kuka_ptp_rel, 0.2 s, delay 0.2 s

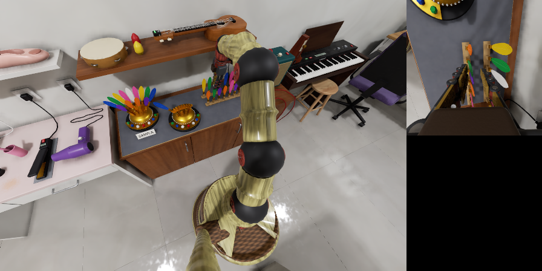R joints 12 26 20 66 4 57 -109, 763 -135 191, 19 2 -98, 98 9 19, 30. Torso joints 33. Base. Camera 44 170 809, 49 -15 -86, -29 -96 0

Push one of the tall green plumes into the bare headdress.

; hold
